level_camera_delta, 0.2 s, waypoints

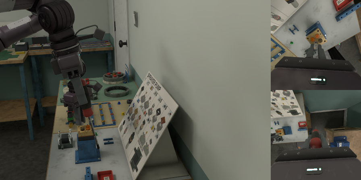R -144 280 758, 21 98 2, 18 -1 -98, 29. L -222 500 1093, 0 100 -1, -49 -1 -87, 14. Base. Camera 646, -1 33 94, 100 3 0

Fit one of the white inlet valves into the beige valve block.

R500500500500500500471 L501506499500500499497 B500500500
